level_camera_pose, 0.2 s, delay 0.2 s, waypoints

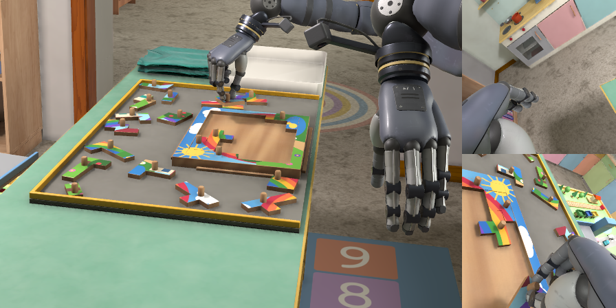R 17 508 1665, -1 100 1, -82 0 -57, 1, tips 15 35 125, 16 59 126, 6 44 71, -10 40 63, -21 39 57. L 200 364 807, 0 100 0, -2 0 100, 96, tips 15 12 123, 21 -106 124, 4 -106 125, -13 -107 122, -28 -104 102. Base. Camera 595, 2 37 93, 100 -5 0
R504627666499600501418500443001t500500500i500500500m500500500r500500500l500500500 L550591452500600500498500600096t500500500i500500500m500500500r500500500l500500500 B500500500

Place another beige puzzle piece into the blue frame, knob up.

R507627657499600501440500420000t500502499i500496498r500500501
